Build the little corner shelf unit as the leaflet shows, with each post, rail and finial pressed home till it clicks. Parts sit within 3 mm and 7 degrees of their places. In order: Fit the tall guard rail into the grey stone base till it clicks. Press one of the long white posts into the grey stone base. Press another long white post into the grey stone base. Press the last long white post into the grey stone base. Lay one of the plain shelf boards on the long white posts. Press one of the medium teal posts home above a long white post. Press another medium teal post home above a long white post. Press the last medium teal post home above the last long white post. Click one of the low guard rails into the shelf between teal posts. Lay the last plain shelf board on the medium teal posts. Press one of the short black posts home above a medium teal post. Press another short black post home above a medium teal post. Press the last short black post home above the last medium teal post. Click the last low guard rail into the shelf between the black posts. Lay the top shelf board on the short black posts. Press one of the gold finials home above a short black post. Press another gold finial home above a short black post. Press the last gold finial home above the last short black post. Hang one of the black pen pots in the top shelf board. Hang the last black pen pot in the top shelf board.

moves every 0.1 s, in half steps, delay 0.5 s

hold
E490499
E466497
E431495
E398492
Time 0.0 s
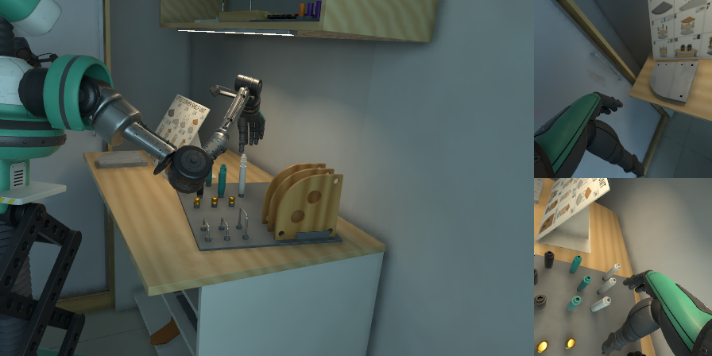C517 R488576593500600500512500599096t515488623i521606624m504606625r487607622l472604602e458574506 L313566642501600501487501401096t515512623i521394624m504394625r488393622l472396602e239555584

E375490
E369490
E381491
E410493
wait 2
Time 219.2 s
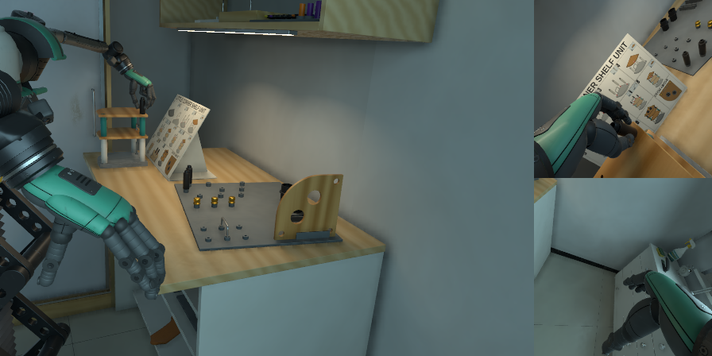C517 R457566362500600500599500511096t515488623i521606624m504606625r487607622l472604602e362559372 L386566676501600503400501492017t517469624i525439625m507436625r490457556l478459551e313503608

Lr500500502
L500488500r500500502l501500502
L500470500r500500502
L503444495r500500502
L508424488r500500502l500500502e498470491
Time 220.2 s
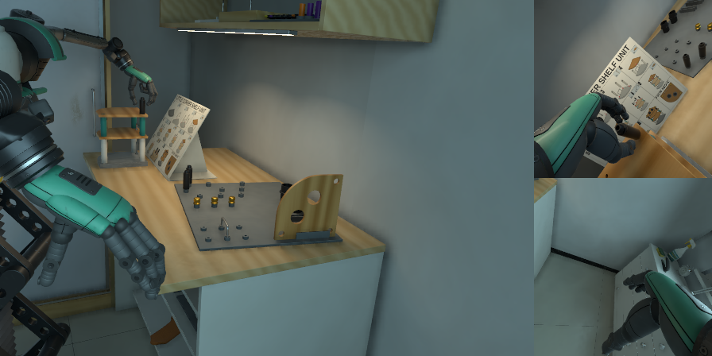C517 R457566362500600500599500511096t515488623i521606624m504606625r487607622l472604602e362559372 L386558676501600503400501492036t515479624i524428625m507427625r490459564l479461558e313500607

L534486454
L522492473
hold
hold
hold
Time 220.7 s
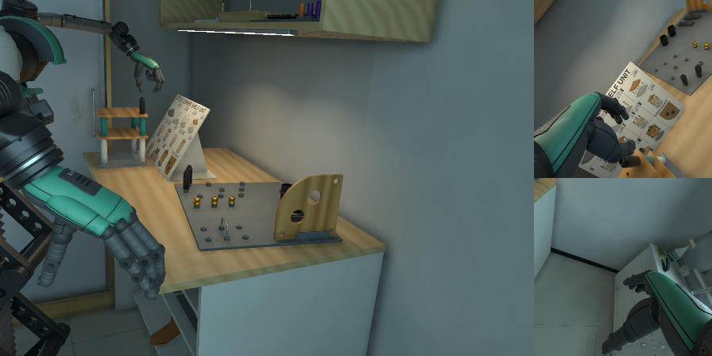C517 R457566362500600500599500511096t515488623i521606624m504606625r487607622l472604602e362559372 L397547661500600504400501492036t515479624i524428625m507427625r490460566l479461559e311492603

hold
hold
L505502496498502501500
L514510488500504506500
L527522476499508511500
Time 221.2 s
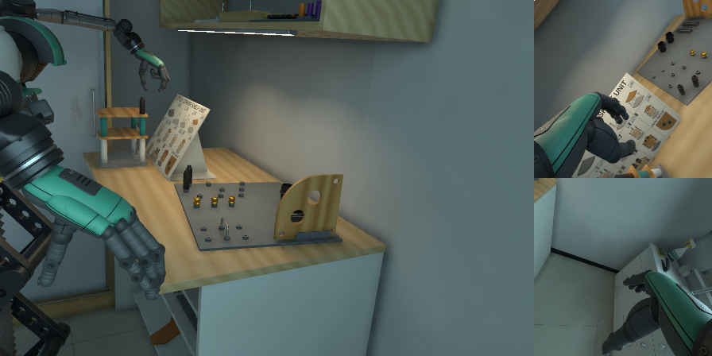C517 R457566362500600500599500511096t515488623i521606624m504606625r487607622l472604602e362559372 L401545656501600503400501492036t515479624i524428625m507427625r490460566l479461559e311491602

L541536462498512515500e531510520
L553548448497516521500e542520530
L562558437500518524500e550528533
L567566428502520527500e559532534
L571574417504520526500e569544536
L571578408507518526500e572552533
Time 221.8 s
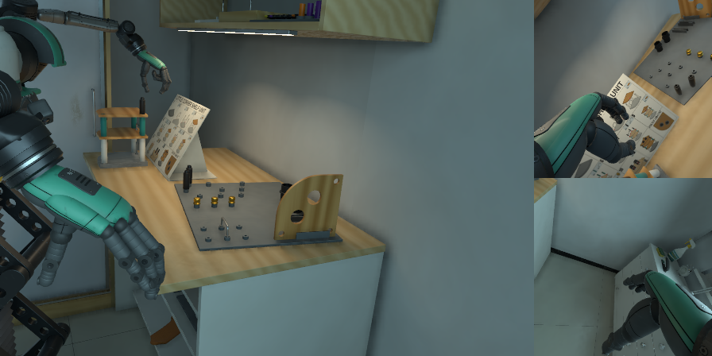C517 R457566362500600500599500511096t515488623i521606624m504606625r487607622l472604602e362559372 L404548653496600503400496496036t515479624i524428625m507427625r490460566l479461559e315492605

L571578403509516522500e575566530
L569578400512512516500
L567570401514506509500
L566564402515500502500
L563554408513492494500e557604498
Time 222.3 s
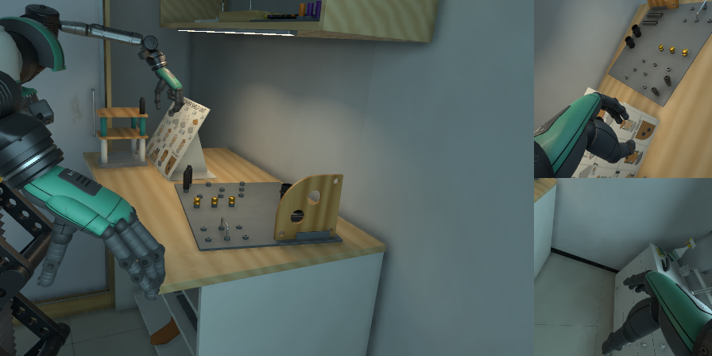C517 R457566362500600500599500511096t515488623i521606624m504606625r487607622l472604602e362559372 L419564635475597506404475511036t515479624i524428625m507427625r490460566l479461559e330501613

L558544414512484487500e548610487
L550536427508474479500e534614478
L546522441506464473500e523612469
L534516457503456470500e513610460
L524508473501450470500e502604453
